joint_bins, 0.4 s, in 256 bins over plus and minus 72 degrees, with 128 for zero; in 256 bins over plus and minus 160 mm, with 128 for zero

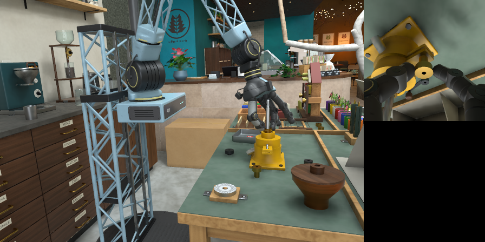R joints 34 20 27 135 -58 18 -6, 569 -125 107, 27 -16 -95, 63 77 5, 25, tips 0 -26 176, 30 98 175, 0 22 179, -30 97 175. Torso joints 480. Camera 544 -1109 349, -28 94 -21, 96 27 -6

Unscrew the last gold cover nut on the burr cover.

111 132 119 119 139 151 183 54 128 124 128 128 128 128 128 131 128 128 128 128 128
